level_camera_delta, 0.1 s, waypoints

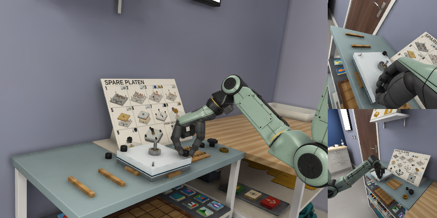R 105 310 897, -4 100 -1, -98 -3 22, 13, tips 19 39 148, 31 71 150, 8 72 149, -14 52 67. Base. Camera 377, 2 19 98, 100 -9 0

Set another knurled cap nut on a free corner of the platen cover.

R499501500501528501487t500508497i498495498m500496498r500500500 B501500500
